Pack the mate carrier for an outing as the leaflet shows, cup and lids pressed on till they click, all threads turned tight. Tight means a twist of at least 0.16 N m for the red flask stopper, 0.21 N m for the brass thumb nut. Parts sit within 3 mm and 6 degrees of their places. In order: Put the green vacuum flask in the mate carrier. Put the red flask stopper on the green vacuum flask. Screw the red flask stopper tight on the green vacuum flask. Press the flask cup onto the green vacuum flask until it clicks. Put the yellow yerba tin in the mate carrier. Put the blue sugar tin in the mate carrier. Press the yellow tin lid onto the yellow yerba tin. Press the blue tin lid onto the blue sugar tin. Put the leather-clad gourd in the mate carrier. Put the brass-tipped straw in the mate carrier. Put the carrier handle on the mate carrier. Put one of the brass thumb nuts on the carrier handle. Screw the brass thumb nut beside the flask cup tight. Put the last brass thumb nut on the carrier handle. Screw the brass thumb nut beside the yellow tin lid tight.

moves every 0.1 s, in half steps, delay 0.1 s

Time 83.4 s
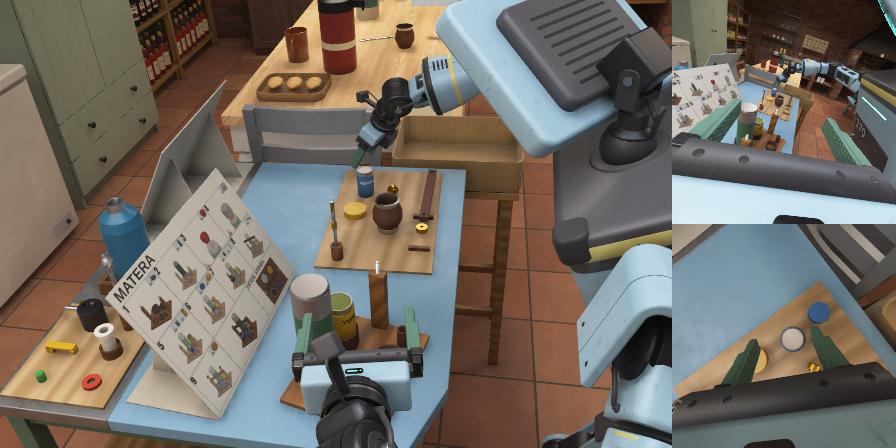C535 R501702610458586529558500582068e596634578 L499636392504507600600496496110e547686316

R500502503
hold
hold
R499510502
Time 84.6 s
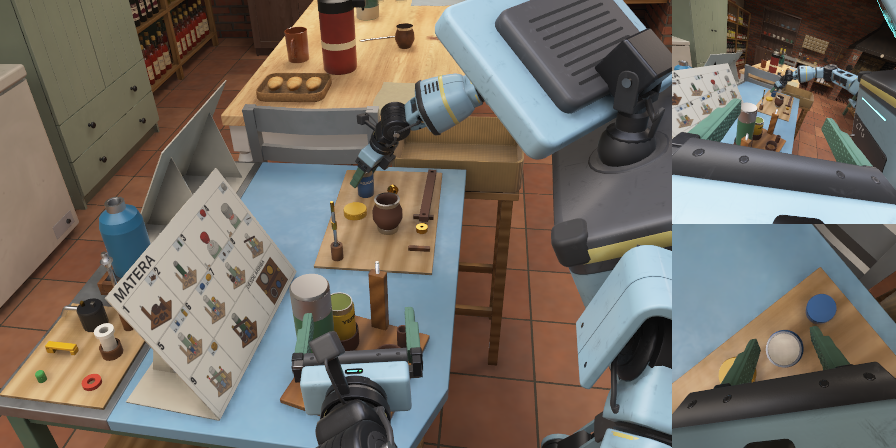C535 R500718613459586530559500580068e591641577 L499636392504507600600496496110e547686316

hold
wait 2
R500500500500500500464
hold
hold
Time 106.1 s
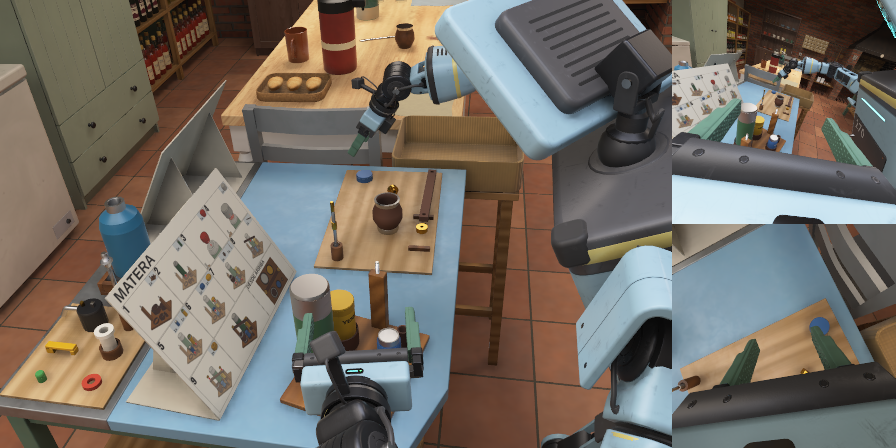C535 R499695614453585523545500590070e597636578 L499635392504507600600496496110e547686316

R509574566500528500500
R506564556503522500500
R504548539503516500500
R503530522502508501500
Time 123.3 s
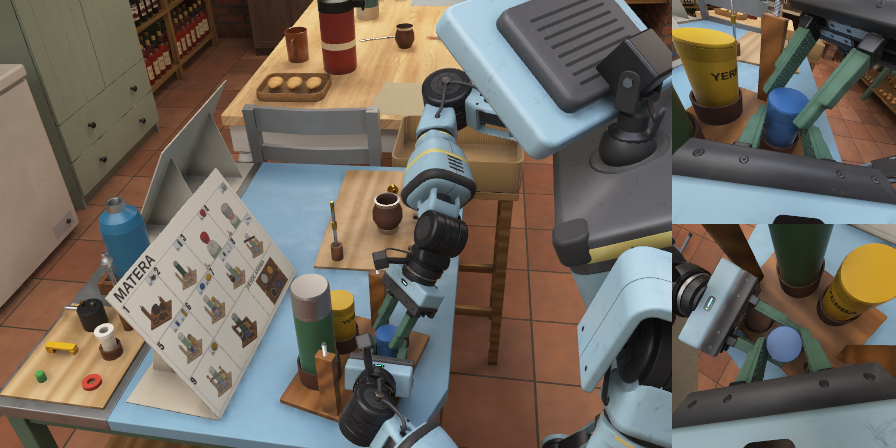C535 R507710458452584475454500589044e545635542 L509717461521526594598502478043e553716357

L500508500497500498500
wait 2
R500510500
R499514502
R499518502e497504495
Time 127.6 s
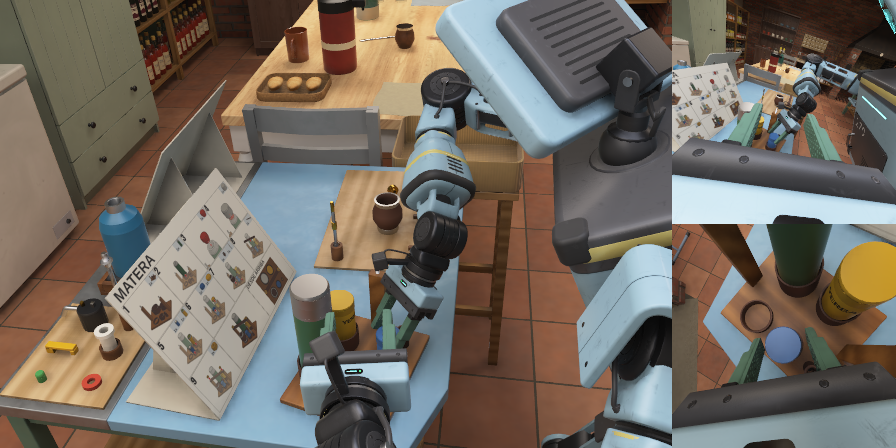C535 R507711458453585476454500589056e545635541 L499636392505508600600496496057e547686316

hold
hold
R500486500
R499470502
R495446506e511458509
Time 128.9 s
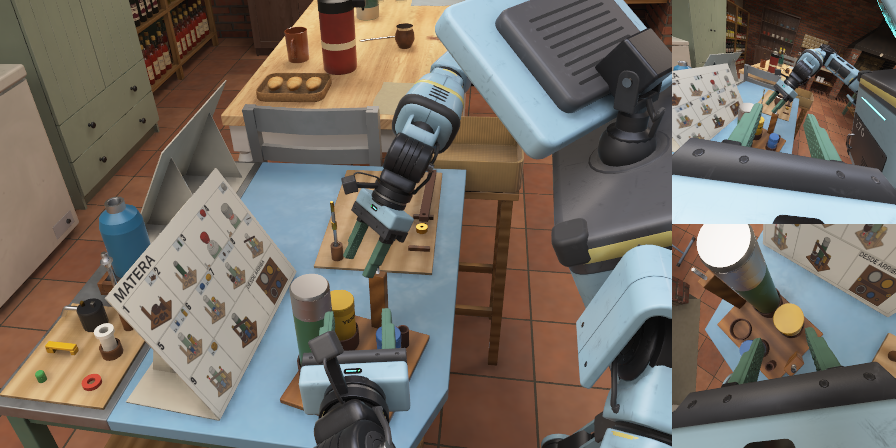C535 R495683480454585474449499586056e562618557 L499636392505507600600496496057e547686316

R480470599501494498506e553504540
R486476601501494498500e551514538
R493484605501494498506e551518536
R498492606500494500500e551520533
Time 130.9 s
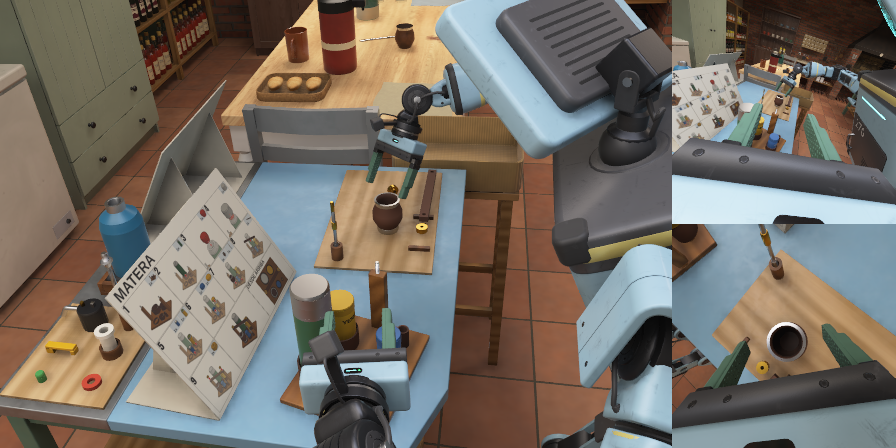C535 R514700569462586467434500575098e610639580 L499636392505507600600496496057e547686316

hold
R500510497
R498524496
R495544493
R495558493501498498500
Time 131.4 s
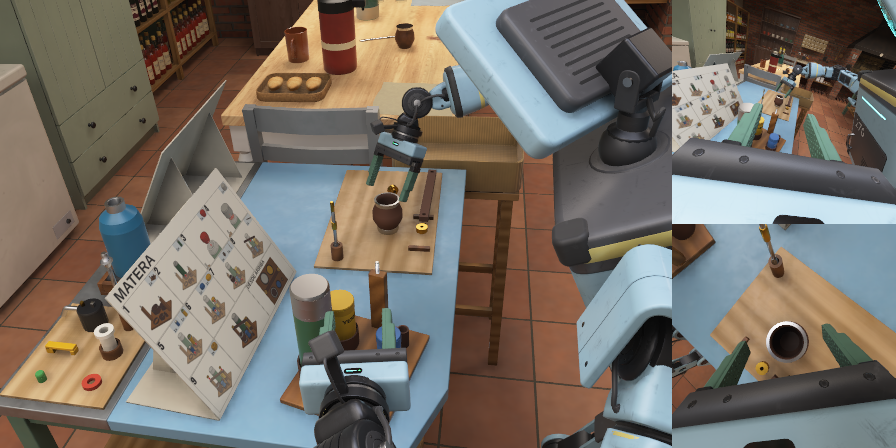C535 R514703568462586467434500575098e609639580 L499636392505507600600496496057e547686316

R497560495
R497556498
R498544499
R500528500
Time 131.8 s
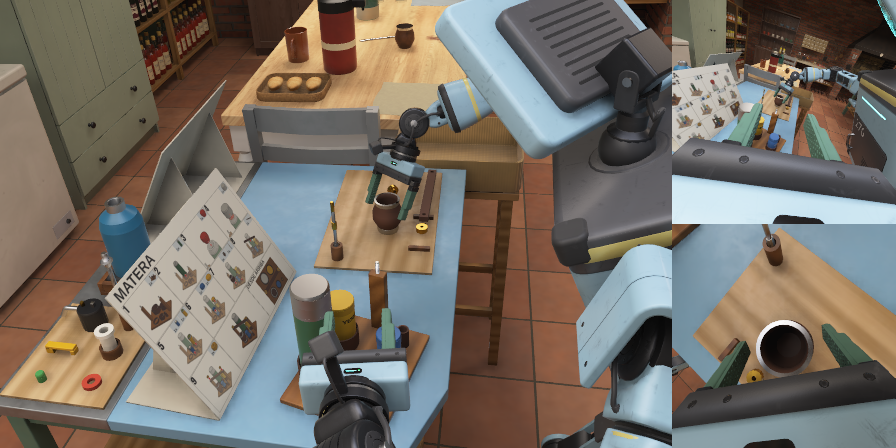C535 R513716567463587467433500575098e605642580 L499636392505507600600496496057e547686316

R500514500
hold
hold
hold
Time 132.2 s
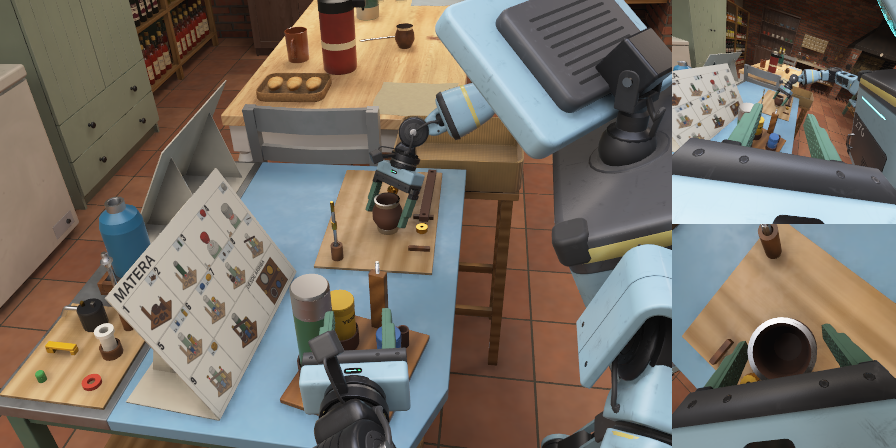C535 R512720567463587467433500575098e604644580 L499636392505507600600496496057e547686316

R502500501500500500462
hold
R500500500
hold
hold
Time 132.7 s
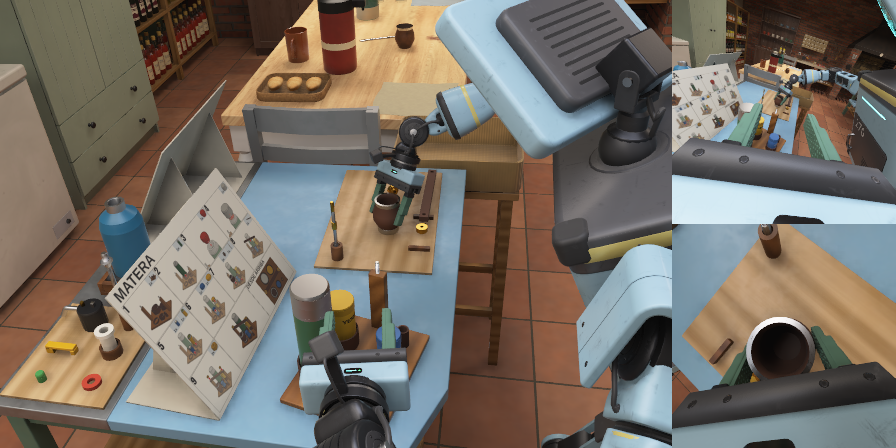C535 R513720567463587467433500575071e604644580 L499636392505507600600496496057e547686316

hold
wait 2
R500488500
R498470499
R495444493e512478502
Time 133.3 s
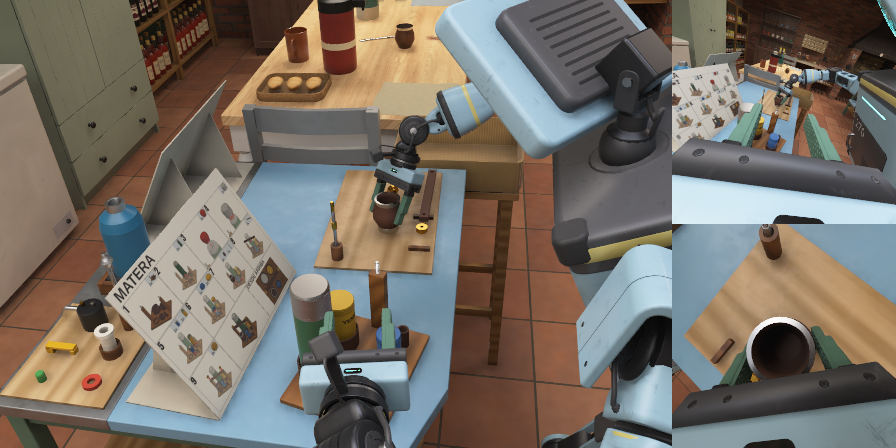C535 R512718567463587467433500575071e604643580 L499636392505507600600496496057e547686316

R490422484500502500500e504474501
R479414465e496474499
R470416451
R464418443500502500500
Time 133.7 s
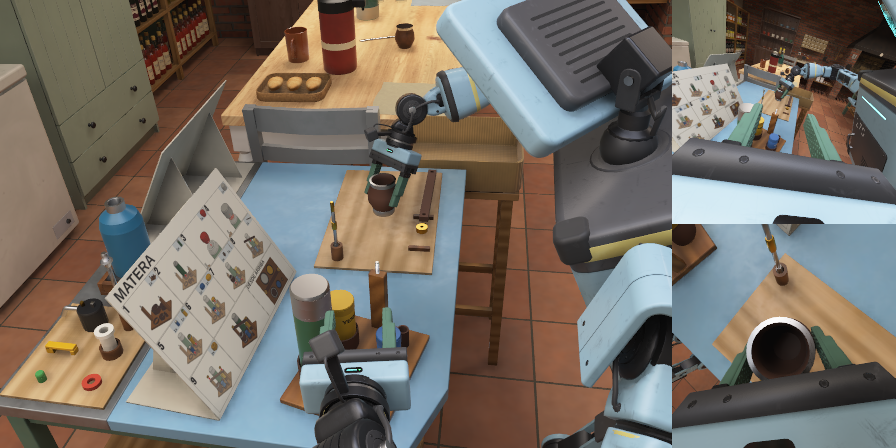C535 R509701562462587467434500575071e605638580 L499635392505507600600496496057e547686316

R463418440
R464418436
R465422431500502500500
R470430425e460462486 Le498500499
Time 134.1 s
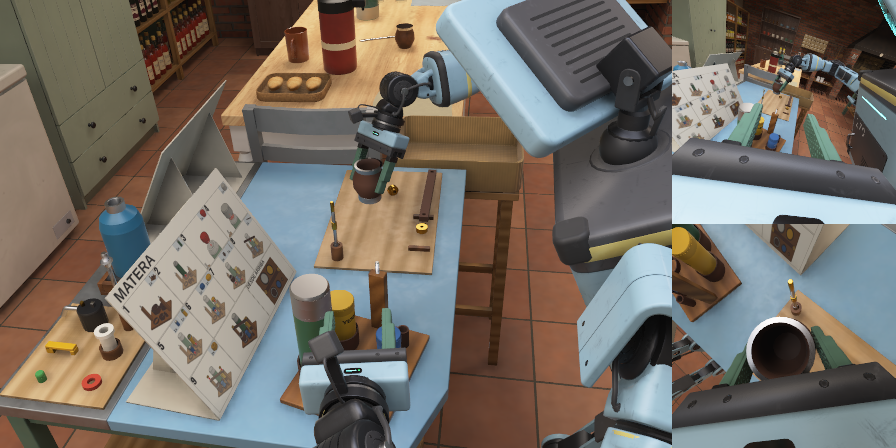C535 R502683548462587468435500576071e599633579 L499636392505507600600496496057e547686316

R472436419500502500500e460460483
R477444413499502502500e457464481
R482450407499502502500
R488460403500504500500
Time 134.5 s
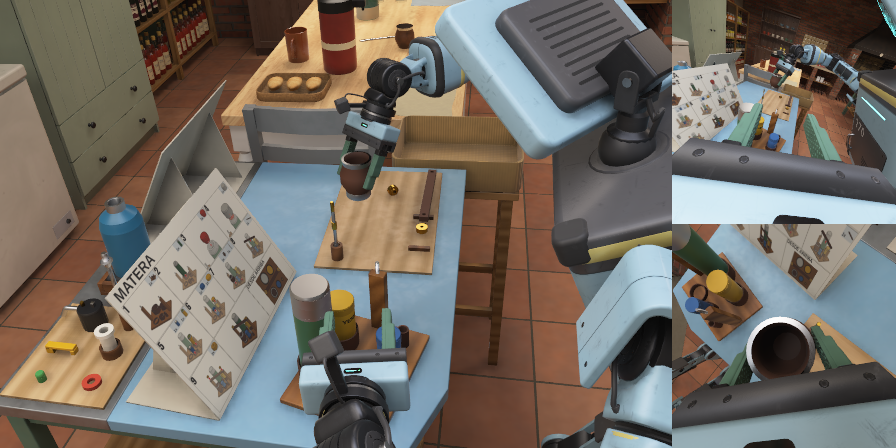C535 R496670529461587468436500577071e590625575 L499635392505507600600496496057e547686316

R493472400
R497480395499502502500e455466469
R502488394499502502500e453466465
R506494393500502500500e455466464
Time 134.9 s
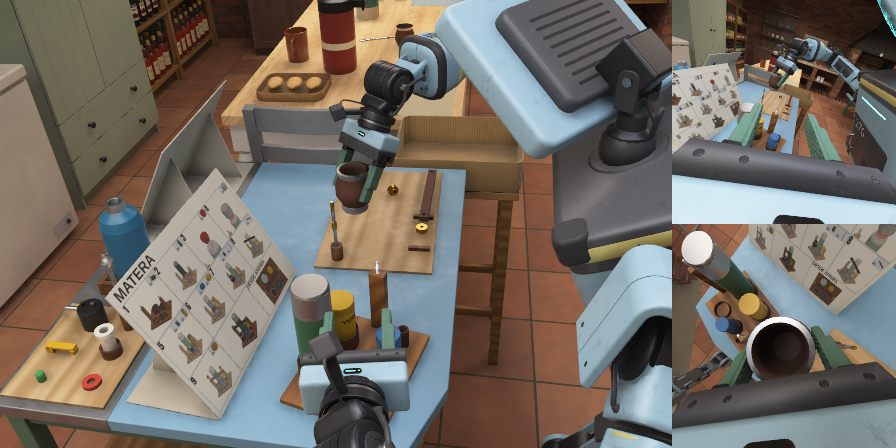C535 R495664507461587469438500579071e580617569 L499636392505507600600496496057e547686316

R508500394500502500500
R510506395500502500500
R508506394499502502500
R507516395499502502500e447474442
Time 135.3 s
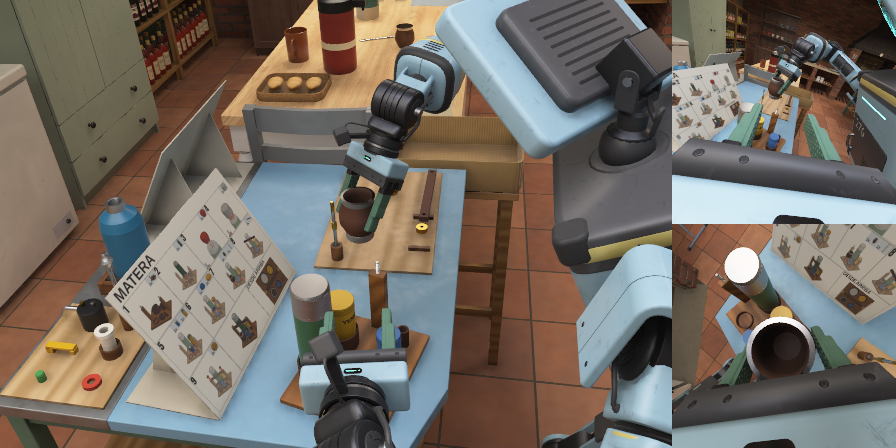C535 R497664483460587470440500580071e569611560 L499636392505507600600496496057e547686316

R507528398500502500500
R505540404500502500500
R503556413497502500500
R501570424497502500500e447514435
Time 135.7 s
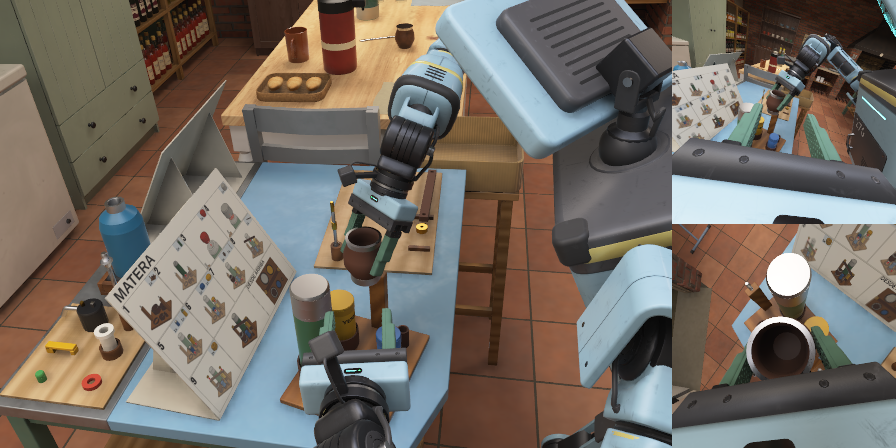C535 R498674458460587470441500581071e553608542 L499636392505507600600496496057e547686316

R500582436500502500500e447528435
R496590451500502500500e451546446
R496596463499502502500e458554456
R494594475499502502500e467558468 Le500500500
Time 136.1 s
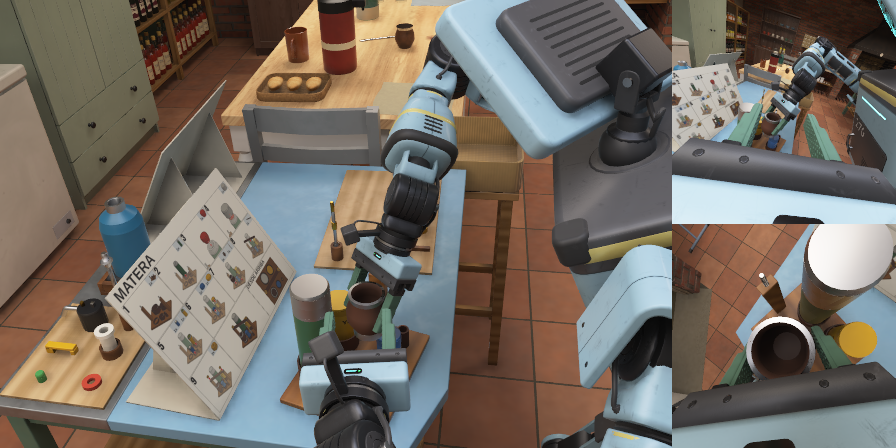C535 R498694446459587471442501582071e543616529 L499636392505507600600496496057e547686316

R494584485e474554474
R496562492e484542485
R498536496
R498518499
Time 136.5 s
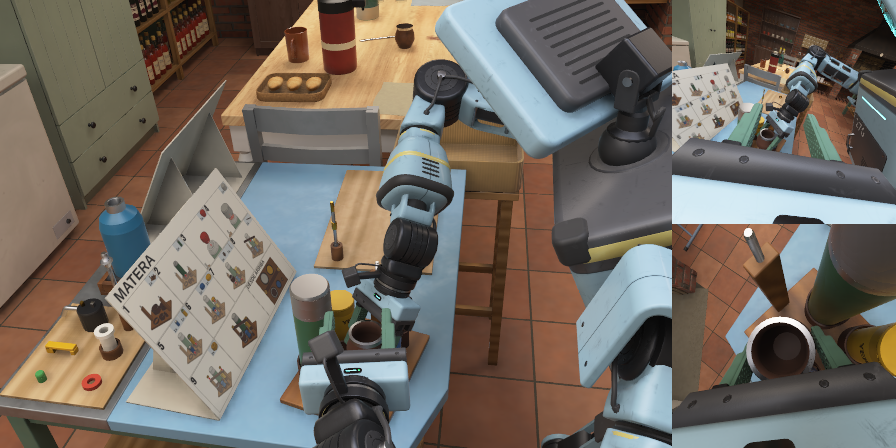C535 R497707444459586471443501582071e539625526 L499635392505507600600496496057e547686316

hold
hold
hold
R503504490
R505512481
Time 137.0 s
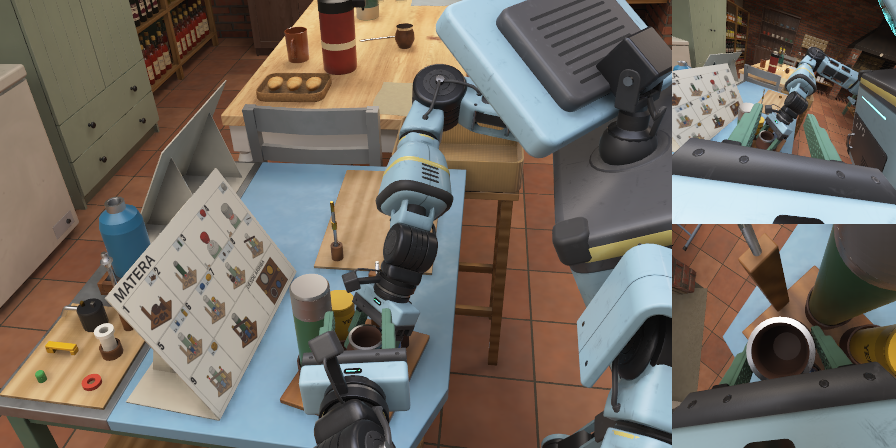C535 R496709444459586471443501582071e538627525 L499636392505507600600496496057e547686316

R506522479503502500500
R505528481
R503530487
R501528496
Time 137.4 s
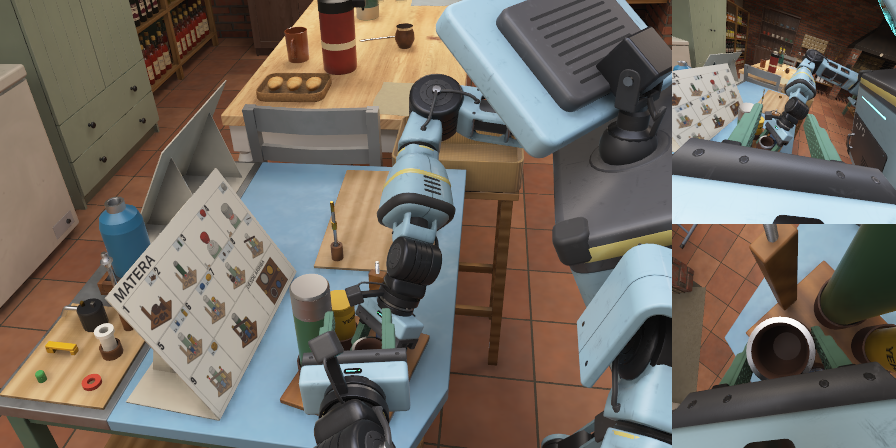C535 R498714439459587472444500583071e536632520 L499636392505507600600496496057e547686316

R502524501
R502520501e498510499
Re498504496
R500504500
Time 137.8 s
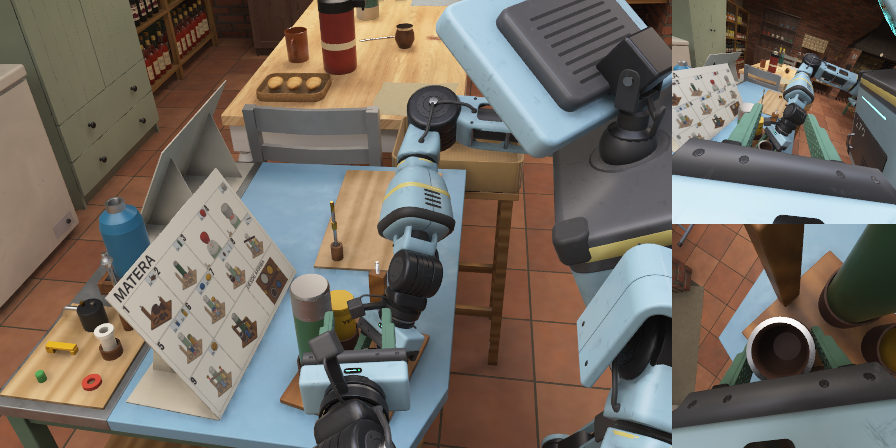C535 R498719439459587472444500583071e536634520 L499636392505507600600496496057e547686316

hold
hold
R500502500
R500500500500500500511
hold
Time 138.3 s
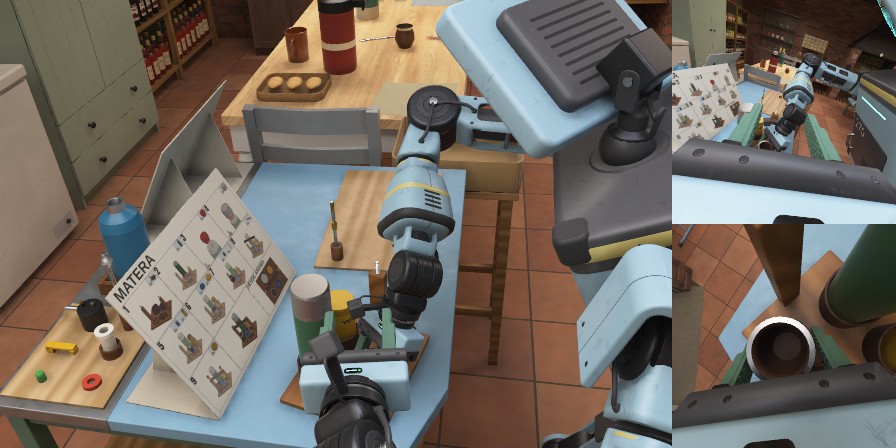C535 R498719439459587472444500583071e536634520 L499636392505507600600496496057e547686316

hold
hold
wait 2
R500486500
R500470500
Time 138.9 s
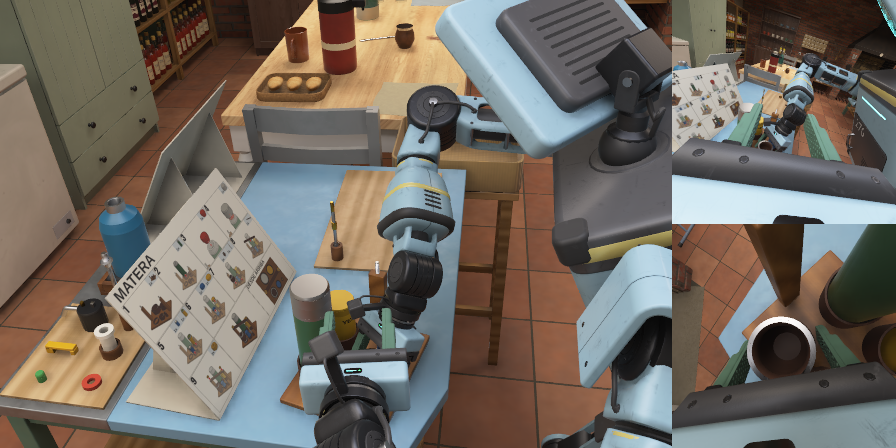C535 R498719439459587472444500583082e536634520 L499636392505507600600496496057e547686316

R500452500e506460505
R500436500e509448505
R499416507e515438510
R498406522
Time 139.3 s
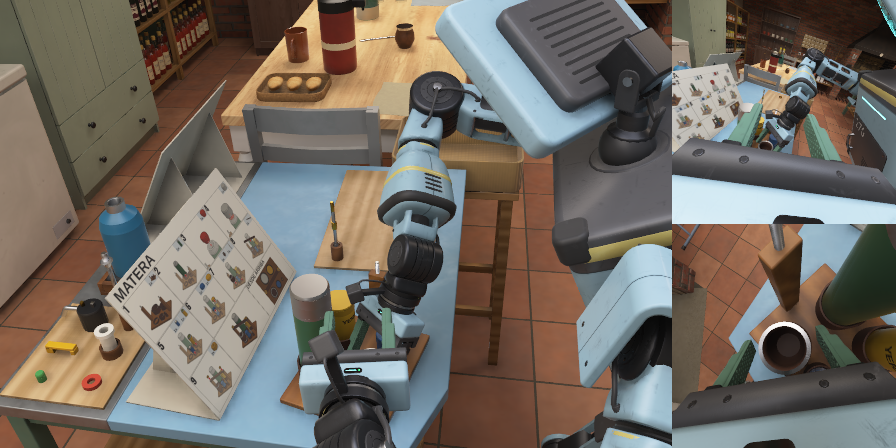C535 R498708439459587472444500583082e537627521 L499635392505507600600496496057e547686316

R497414549500502500500
R497434577
R495448593500502500500e550470576
R494456597501502498494e555472575
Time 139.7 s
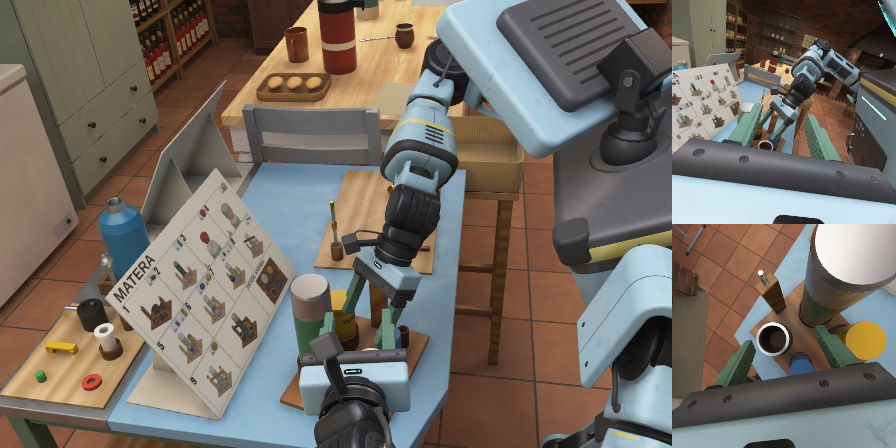C535 R497690449458587472444500583082e544615532 L499636392505507600600496496057e547686316

R494464600501504498500
R494470603500504500488
R495476606
R495482609501502498492e563506563
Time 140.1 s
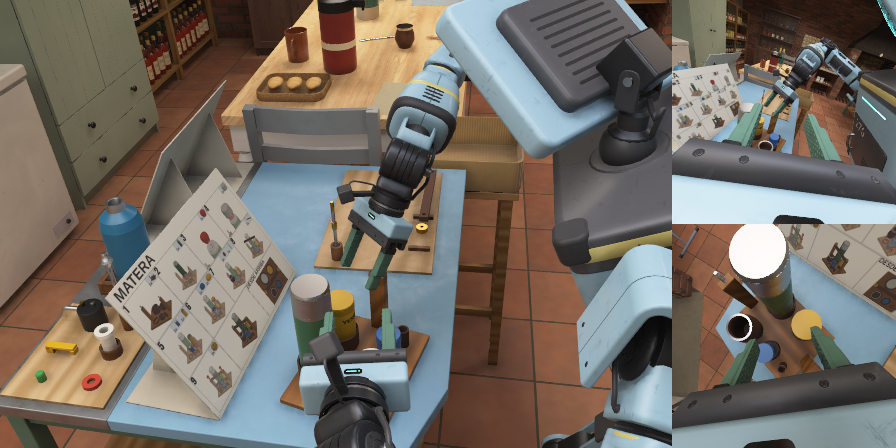C535 R496682472458587473446500584069e557612549 L499636392505507600600496496057e547686316

R494490607501504498500e562510557
R494494607500504500493e562520554
R495500609500504500500e558522546
R495502609501504498492
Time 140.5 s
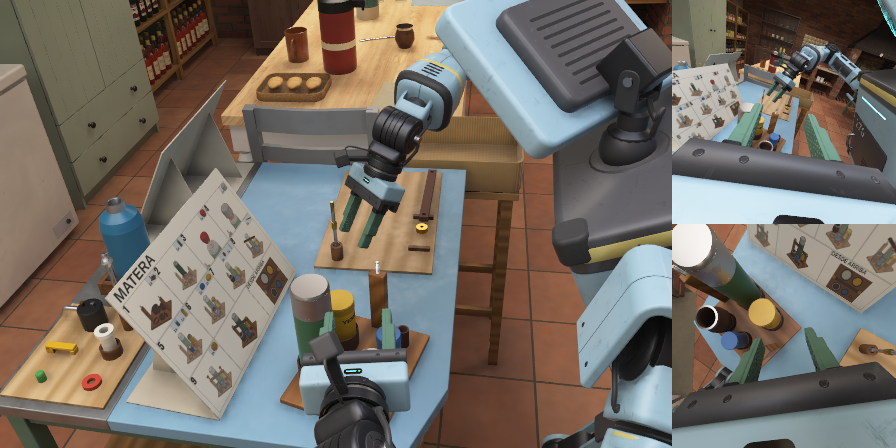C535 R495679496457587474448500585054e571615563 L499636392505507600600496496057e547686316

R495504609
R494504607500502500493
R495506609500504500500
R494506607500504500494e538520520
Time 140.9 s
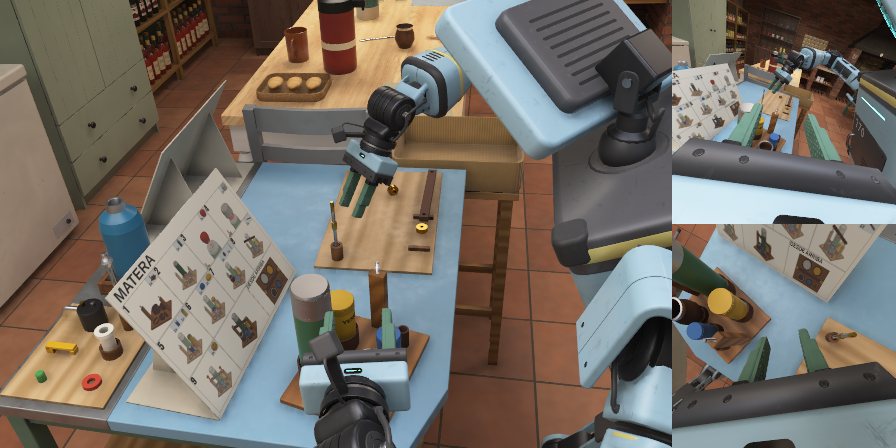C535 R494679520457587475450500587039e583621571 L499636392505507600600496496057e547686316

R494510600e532516515
R496510589e524516512
R497508564e511512506
R497502539502502501500
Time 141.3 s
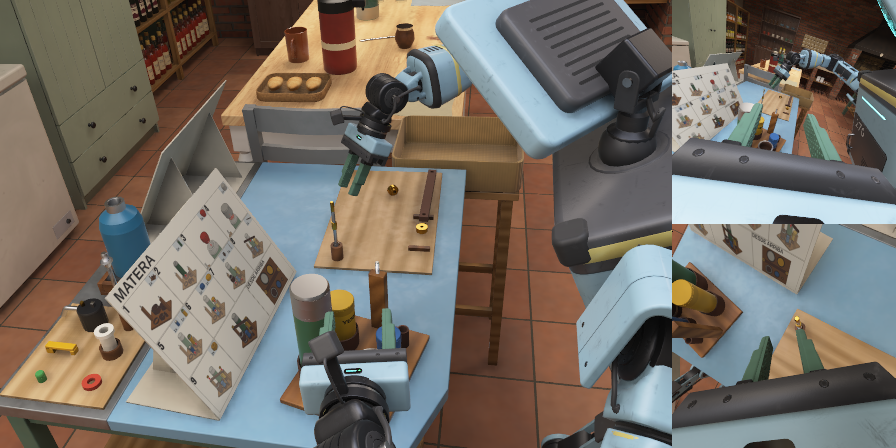C535 R492681542457587475451500587033e590625575 L499636392505507600600496496057e547686316

R499504517
hold
hold
hold
R491508493
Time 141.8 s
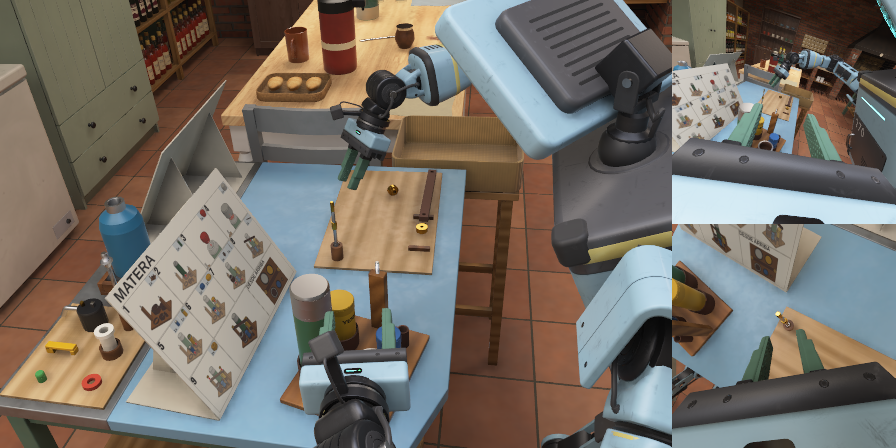C535 R492682547456587476452500588033e591626576 L499636392505507600600496496057e547686316

R480518487
R465534477
R454546471501500498500
R459556475
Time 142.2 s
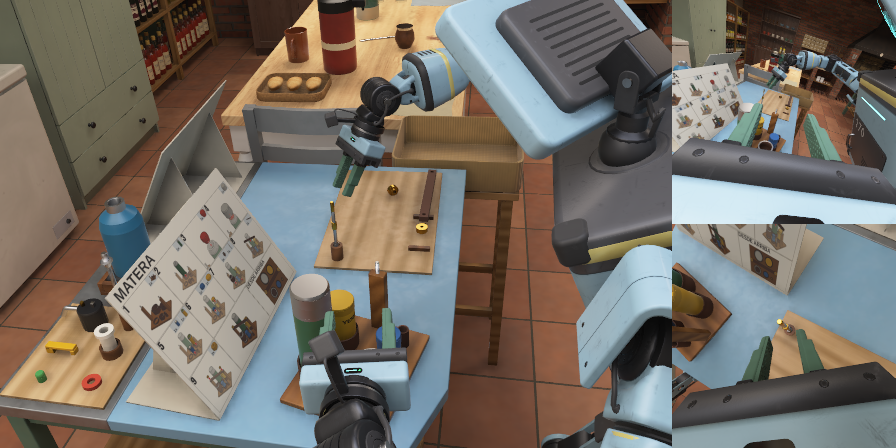C535 R486687544456587476452500588033e582628572 L499636392505507600600496496057e547686316

R469556481
R485546490
R494532498
R498518499
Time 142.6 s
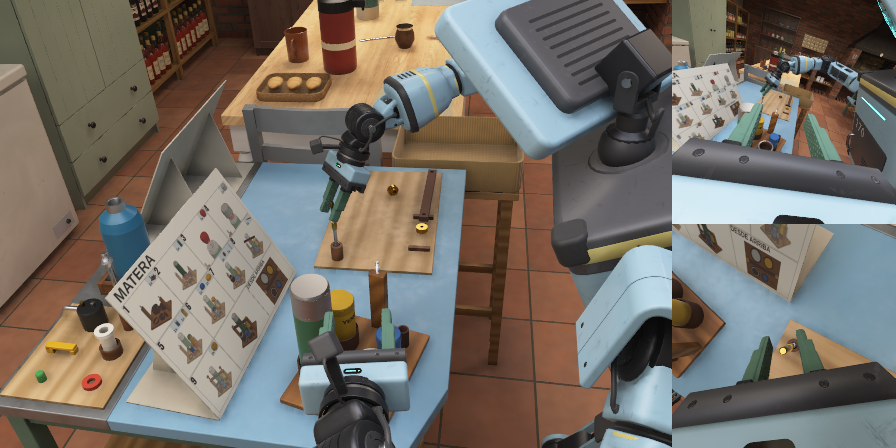C535 R481698540457587477452500588033e576631570 L499636392505507600600496496057e547686316

hold
hold
hold
R502500501498500499467
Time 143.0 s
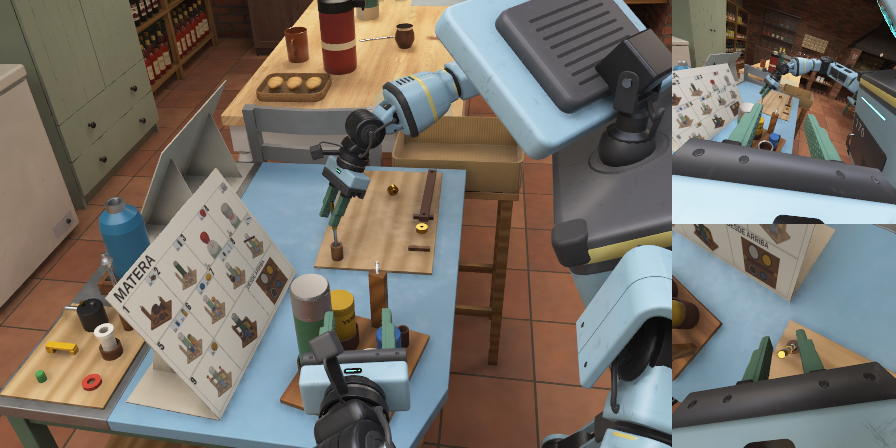C535 R480700540457587477452499588033e576632570 L499636392505507600600496496057e547686316

hold
hold
hold
hold
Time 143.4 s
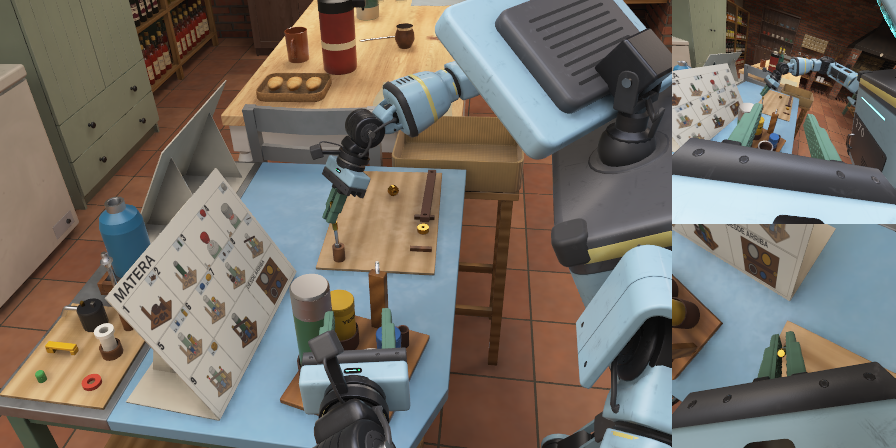C535 R481700540457587476452500588007e576632570 L499636392505507600600496496057e547686316

hold
R498488499
R498472499e501484498
R500452500e506474499
R504438498
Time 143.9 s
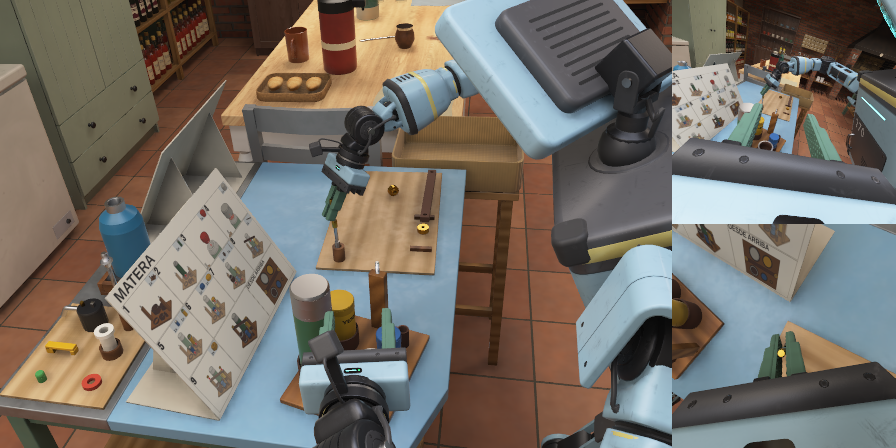C535 R480697540457587477452500588007e576630570 L499636393505507600600496496057e547686316

R523438493500498500500
R545444485499496502500
R570476474499494502500
R587506462500492500500
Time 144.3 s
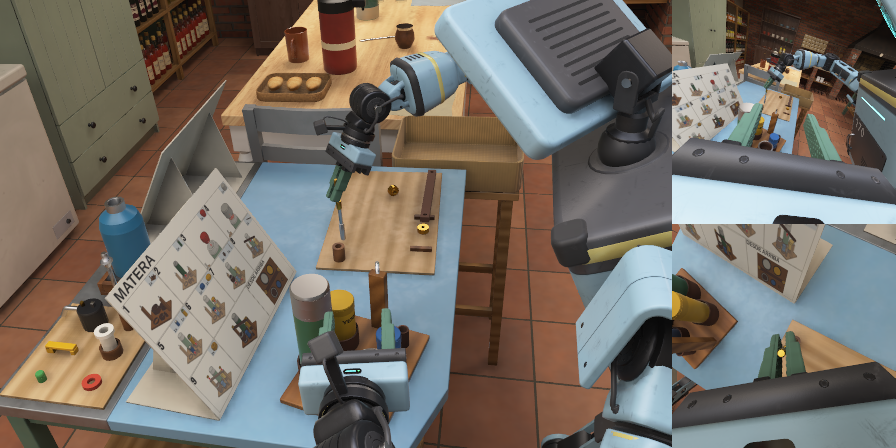C535 R486684538457587476451500587007e582625572 L499636392505507600600496496057e547686316

R588518450500492500500
R581512440499490502500e550502514
R573504431499490502500
R565496422498490499500
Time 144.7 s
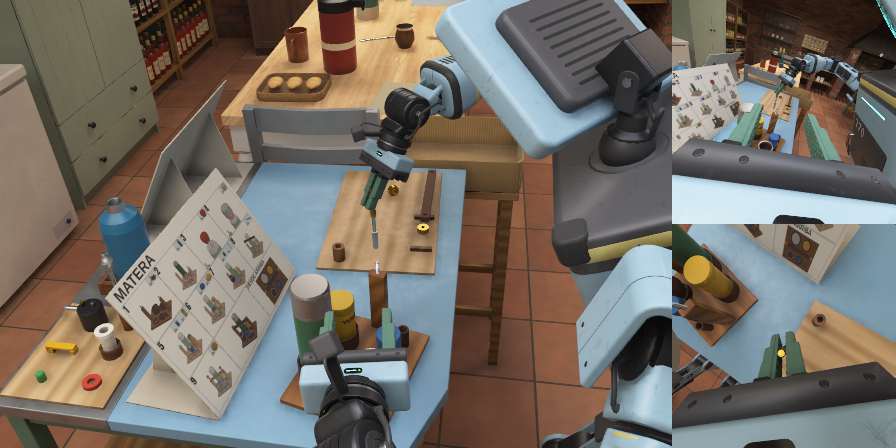C535 R504686528457586473445499584007e595626577 L499636392505507600600496496057e547686316

R554492413498490499500
R542488408500490500500
R527486402500490500500e454470481
R514488399499490502500e436466472
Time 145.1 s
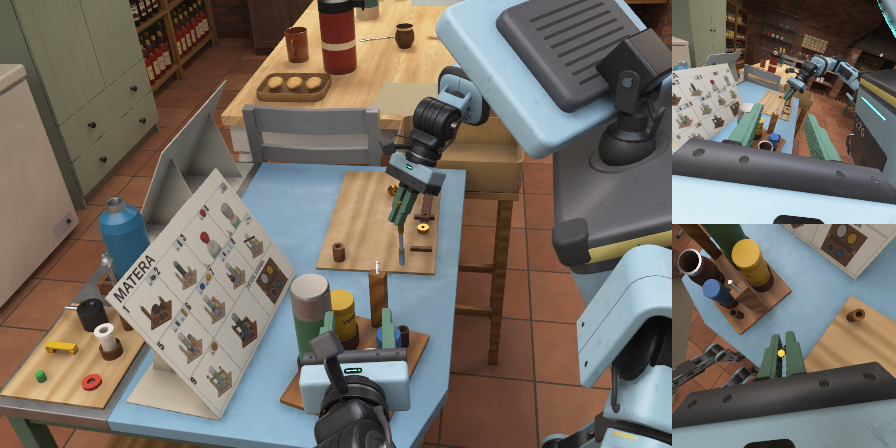C535 R517684509459586470439499580007e595625577 L499636392505507600600496496057e547686316

R500490398499492502500e422468463
R486492399497492500500e414468454
R477498410498492499500e414476447
R471494424499494502500e429482451
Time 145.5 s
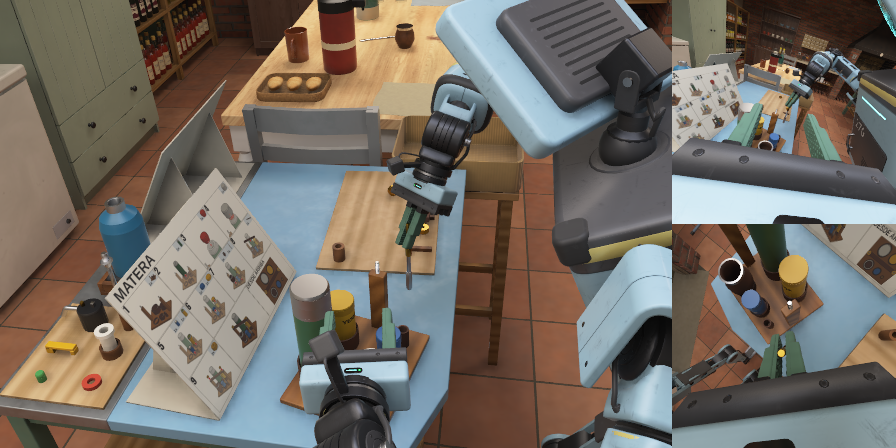C535 R518682486461586467434500575007e578617568 L499636392505507600600496496057e547686316

R478498444e449490462
R485500468e470494476
R493500487
hold
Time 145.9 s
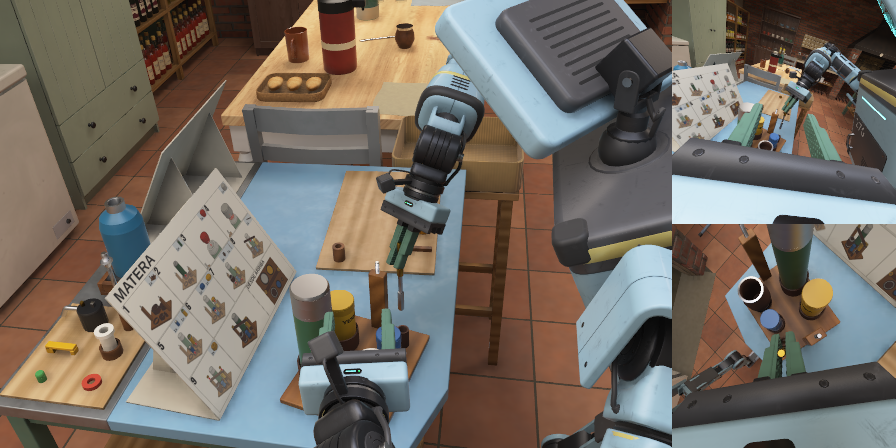C535 R513682474462586465432500574007e566614559 L499636392505507600600496496057e547686316

R500498500
hold
hold
R502504494
R504508485
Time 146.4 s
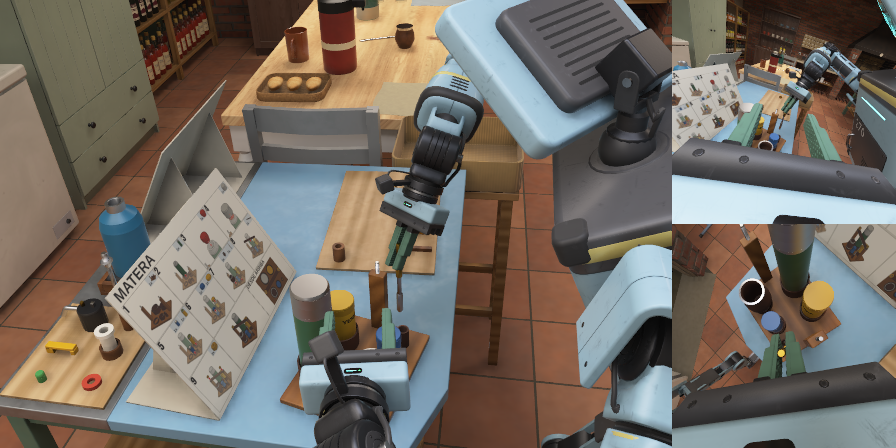C535 R513682473461585465432500574007e566614559 L499636392505507600600496496057e547686316

R505516478
R505524478
R503528487
R502526497
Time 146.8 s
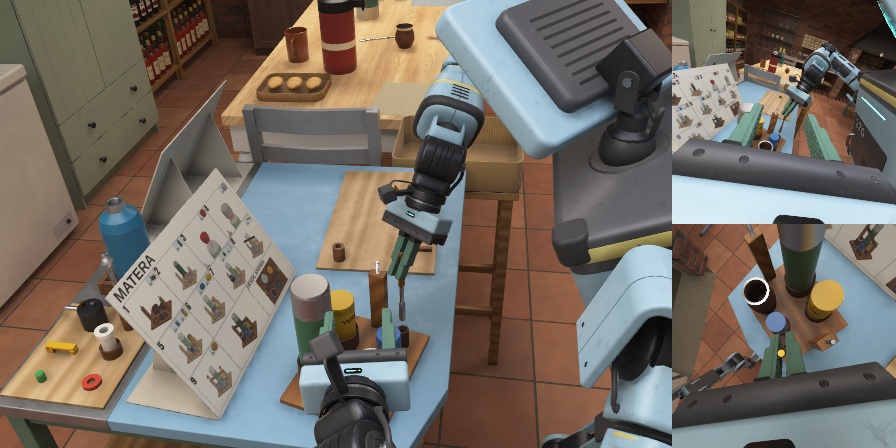C535 R513685469462586465432500574007e562616556 L499636392505507600600496496057e547686316

R503520500
R500516500500498500500
R500510500
hold
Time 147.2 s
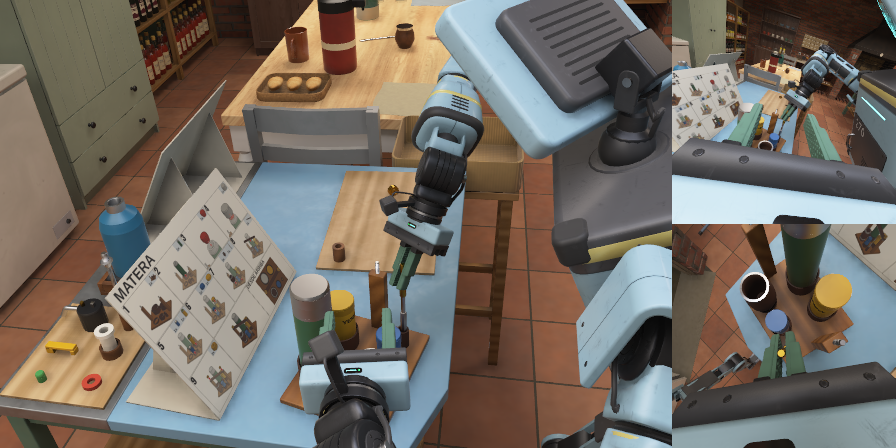C535 R514690469462586465432500573007e560619556 L499636392505507600600496496057e547686316

hold
R500508500e495500493
R500518500e494502495
R500530500
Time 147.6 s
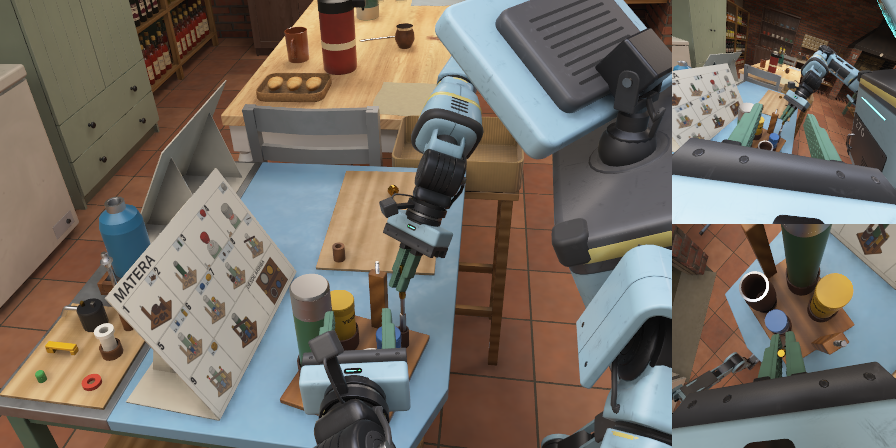C535 R514691468462585465432500573007e560619556 L499636392505507600600496496057e547686316

R500534500
R502528501
R502520501
R502512501
